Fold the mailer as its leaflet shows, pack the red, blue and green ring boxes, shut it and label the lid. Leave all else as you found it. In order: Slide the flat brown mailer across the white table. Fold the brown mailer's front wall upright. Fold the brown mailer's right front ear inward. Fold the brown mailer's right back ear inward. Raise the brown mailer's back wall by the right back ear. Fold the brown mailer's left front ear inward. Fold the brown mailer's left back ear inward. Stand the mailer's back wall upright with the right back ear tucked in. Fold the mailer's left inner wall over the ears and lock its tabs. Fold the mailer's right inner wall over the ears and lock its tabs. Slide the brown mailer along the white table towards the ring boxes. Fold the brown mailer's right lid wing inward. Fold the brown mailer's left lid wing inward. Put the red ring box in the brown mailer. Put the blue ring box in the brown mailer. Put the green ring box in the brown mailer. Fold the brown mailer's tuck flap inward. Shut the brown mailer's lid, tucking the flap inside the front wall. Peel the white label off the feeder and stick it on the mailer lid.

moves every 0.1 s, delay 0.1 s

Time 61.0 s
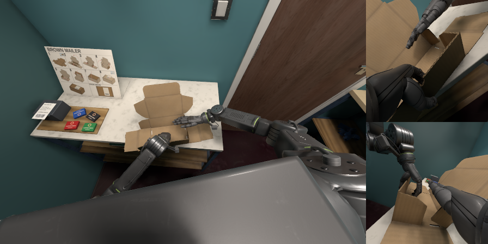C560 R501658327454583467411458519025t547587562i523621581m503629586r485622582l467604570e585598292 L475663310500600490494490401036t513483604i518432605m503437605r490441602l477439592e424623233

R501520492516500503500
R500519494513500502500l499498503
R500515496508500501500l499496505
hold
Rl498495505 Lt500505500i500503500m500496500r500491500l500491500
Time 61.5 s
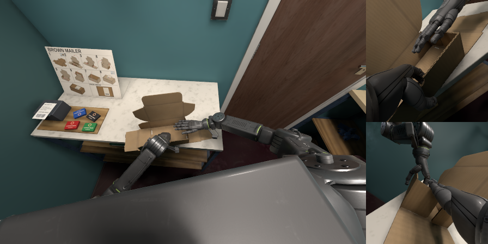C560 R501663325450586488413451508024t546588562i523621581m503629586r485622582l467605569e587601287 L475663310500600490494490401037t513483604i518430605m503437605r490441602l477439592e424623234

Rt501499502l498495505 Lt500506500l500492500
Rl498496504 Li499503500l500493500
Rt501499503
R499508500t502498502 Li499504501m500499501
Rt504497502 L497502497499501501500i499505501
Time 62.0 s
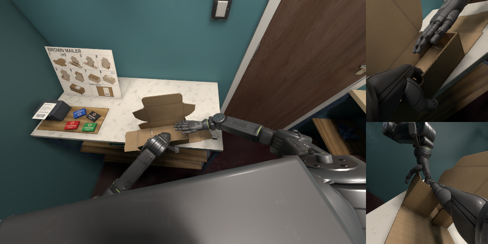C560 R501664325450586489413451507023t544589562i523621581m503629586r485622582l467603572e588601286 L475663310500600490494490401044t513488604i518430605m503433605r490433602l477431592e424623233

Rt506497502l498497503 L497491493503504501500i499506501m500499501
Rt503498502 L492476491507508500500
Rt501499501 L483458493510512499500
Rt503498501 L472446495510515498500i500499500
L463442498509517498500i500497500
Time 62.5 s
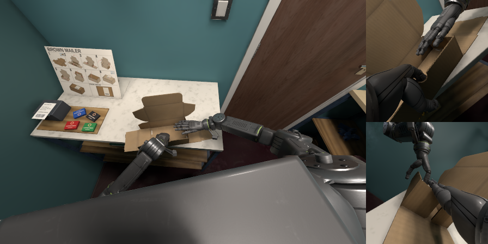C560 R501663325450586490413451507024t545588563i523621581m503629586r485622582l467603572e588601286 L473657307500600496488496401042t513489604i517436606m503432606r490432602l477431592e420622230

L454449500507520499500
Rt504497501 L444464503503522500500
Rt504498501 L435479506500525501500
L430490508498526501500
Rt503498502 L429496509497526501500
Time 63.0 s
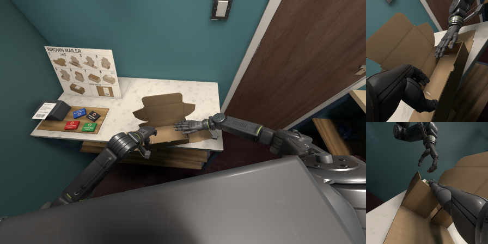C560 R502664325450586489413451507024t546587562i523621581m503629586r485622582l467603572e588601286 L455640308501600504461504408044t513489604i517433606m503432606r490432602l477431592e395609230

Rt503498502l498498503 L431500511497525501500
L436504514498525500500
L443508517500525499500
Rt504498501l498497503 L449512520501525498500
Rt503498501l498496504 L455516522502526497500
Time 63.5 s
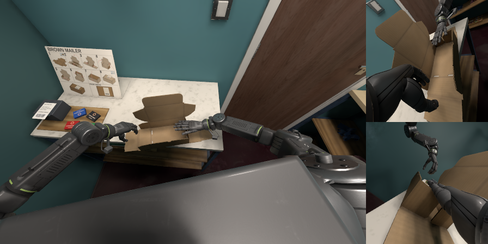C560 R502663325450586490413451507025t548587563i523621581m503629586r485622582l466605570e588601286 L431640311501600501434501425044t513489604i517433606m503432606r490432602l477431592e378588231

L463515520503523497500
Rl498496504 L477510514
Rt501499501
hold
Rl500502497
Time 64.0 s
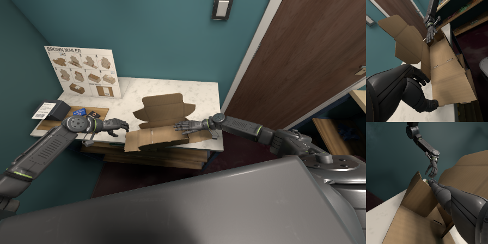C560 R502664325451586488413451508025t548587562i523621581m503629586r485622582l465598577e588601285 L416646318505600503415506448044t513489604i517433606m503432606r490432602l477431592e378588236

Rt500498503l501504496
Rt500498503
Rl501504496
Rt501498504 L501500500
Rt500498504l500502498 L502500500
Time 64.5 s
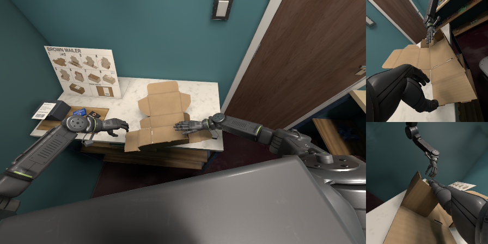C560 R502664325451586487413452509024t547588561i523621581m503629586r485622582l466601574e588601286 L416645318505600503415506448044t513489604i517433606m503432606r490432602l477431592e378588236

Rl500502498
Rt499498504l500502498
Rt499498504l500502498
hold
Rt501497504
L501500500
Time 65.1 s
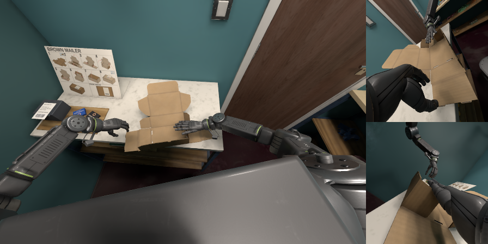C560 R502664325451586487413452508025t547587563i523621581m503629586r485622582l466605570e588601286 L416646318505600503415506448044t513489604i517433606m503432606r490432602l477431592e378588237

Rt501497503
Rt500498503 Lt510496501i501493499m500498500
Lt533477496i502475495m500486502r499491501l499498499
Rt500498503 Lt545458483i504460487m500461496r498476499l496489497
Rt500498503 Lt535444468i504459481m500447484r497460490l493479492
Lt504442461m500455479r497458481l492474486
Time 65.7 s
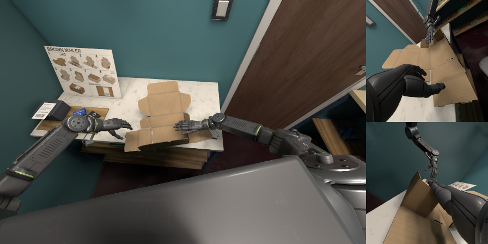C560 R502664325451586487413452509025t546587563i523621581m503629586r485622582l466605570e588601286 L416646318505600503415506448046t552463597i520402599m503407607r488417603l474425590e379588237

Rt500498503 L500500500t489459471i501488490r497471482l494479485
Lt490481486i501495495l497487489
Lt494496498i501500500m500504503r499496497
Rt500498503 Lt496506508i502507507m501536519r501518512l500504503
Lt491512514i502518514m501579507r504564514l504532514
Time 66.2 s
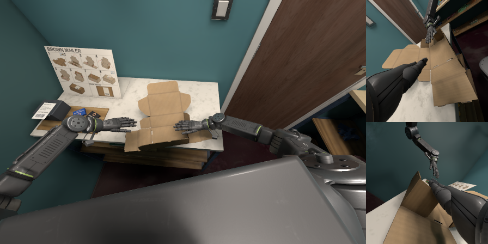C560 R502664325451586487413452509024t545588562i523621581m503629586r485622582l466605570e588601286 L416646318505600503415506448023t550415564i522384586m503376590r485380584l467399574e379588237

Rt500498503 Lt483517514i502518512m501586468r506586482l511563500
Lt481514509i501517510m501557449r505567454l513563471
Lt486507503i500510505r503529454l505538459
Lt493502500l505510469
Rt501498503 Lt499503500m500500495
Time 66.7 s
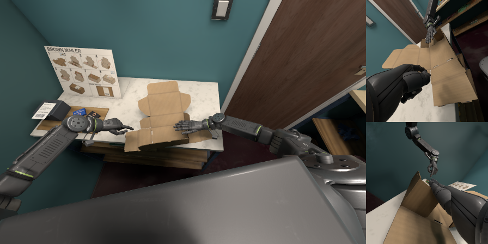C560 R502664325451586487413452509024t545588562i523621581m503629586r485622582l466605570e588601286 L416646318505600503415506448000t528432579i524406601m505466557r492470555l480470552e379588237

L501500501500501500500t500503501r500499496l501499497
L499508514502505496500
L496518529504509490500t500501500
Rt501498503 L494527543506513486500
L496531549508515484500
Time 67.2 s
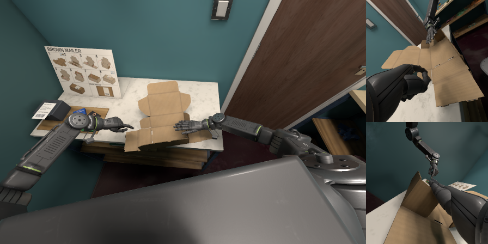C560 R502664325451586487413452509024t545588562i523621581m503629586r485622582l466605570e588601286 L415649324510599504412511453000t528435579i524408602m505466554r492469550l481468546e381591240

Rt502497503 L505534548508513485500
Rt502497503 L516535540506511488500
L522529515504507493500
Rt501498503 L522520487
Rt501498503 L521510465502500500500
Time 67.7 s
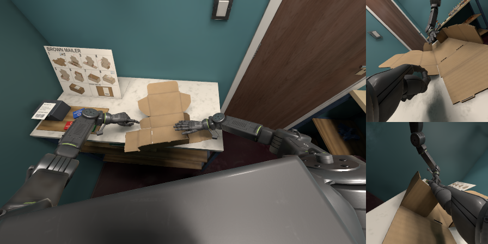C560 R502664324451586487413452509025t547587562i523621581m503629586r485622582l466605570e588601285 L419662338529595509410530468000t528434579i524408602m505466554r492469550l481468546e398599262

Rt501498503 L521504455501497501500
L523501457502491503500
L527500463502485506500e478500442
L529498470503481508500
L529496476504479508500
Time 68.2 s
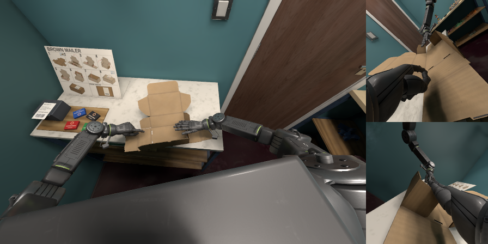C560 R502664325451586487413452509025t547587562i523621581m503629586r485622582l466605570e588601286 L427664323523596514412526460000t528434579i524408602m505466554r492469550l481468546e393603244

L529494481504478508500
L530494485504478508500
L531493490503478508500
Rt500498503 L531493494503478508500
L530494498503478509500
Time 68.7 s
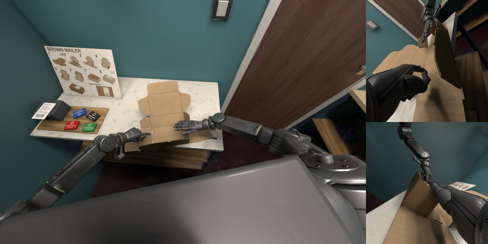C560 R502664325451586487413452509025t547587562i523621581m503629586r485622582l466605570e588601286 L438662317505598521424518437000t528434579i524408602m505466554r492469550l481468546e388601230

L528495501502477510500
Rt500498503 L526495504501476511500
Rt499498503 L524495507500476511500
L523496513499476512500
L523496518499477511500
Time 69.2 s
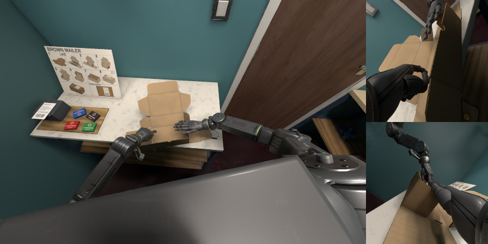C560 R502664325451586487413452509024t546587562i523621581m503629586r485622582l466605570e588601286 L447661318488597522442511419000t528434579i524408602m505466554r492469550l481468546e405615224

L517497516499482509500
hold
hold
L501500501
Rt500498503
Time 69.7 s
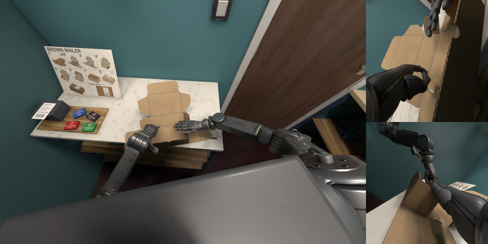C560 R501664325451586487413452509024t545588562i523621581m503629586r485622582l466605570e587601286 L452659322474595517461505408000t528434579i524408602m505466554r492469550l481468546e422622227

hold
L500499499500501500500
Rt500499503 L494498491498506497500
Rt499499503 L487496481496513494500
L480494474494518491500
Rt497499502 L477493473493521489500
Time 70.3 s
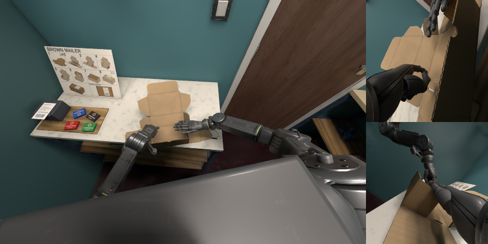C560 R501664325451586487413452509024t545588562i523621581m503629586r485622582l466605570e587601286 L451659320476596517456505410000t528434579i524408602m505466554r492469550l481468546e418621226

Rt497499502 L474491477493522488500
Rt498499503 L470489483493523488500
Rt499499503 L467487489494523489500
L464487492494522489500
Rt499498503 L462488491495522489500
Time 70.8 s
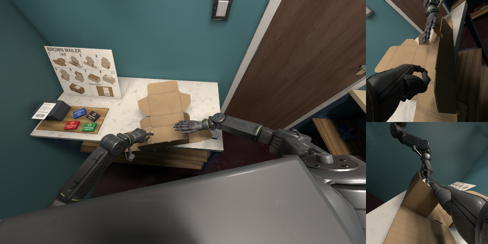C560 R502664325451586487413452508023t543588562i523621581m503629586r485622582l466605570e588601286 L442656312495599512432506426000t528434579i524408602m505466554r492469550l481468546e395608225

Rt498499502 L460490488496522488500
L456494481499522488500
Rt497500502 L455499473503522488500e483477484
Rt498499503 L463506465505520487500
L477514459506519487500
